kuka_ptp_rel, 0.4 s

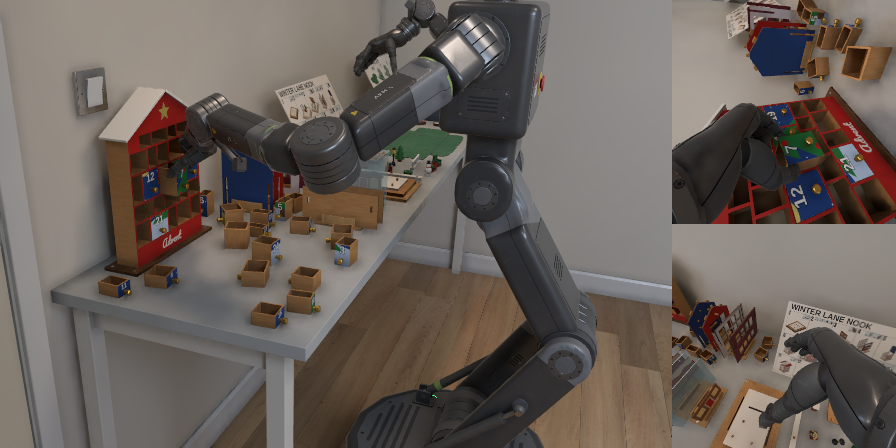R joints 3 61 34 99 90 -89 11, 382 -461 338, 0 50 -86, 100 0 0, 96, tips 15 -12 123, 21 106 124, 4 106 125, -13 107 122, -28 104 102. L joints 45 50 -46 88 83 -41 -86, 593 248 195, 73 5 -68, -5 100 2, 25, tips 15 -18 124, 14 -71 125, 7 -45 63, -10 -43 55, -22 -42 50. Torso joints 375. Base. Camera -179 1388 587, 32 -88 -35, -94 -35 3

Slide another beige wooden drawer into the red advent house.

R: PTP_REL {A1 -0.06, A2 -0.03, A3 0.11, A4 0.05, A5 0.00, A6 -0.05, A7 0.00}
L: PTP_REL {A1 1.76, A2 -1.17, A3 0.11, A4 -3.20, A5 3.48, A6 -3.23, A7 -3.95}
L: GRIP(9.8)
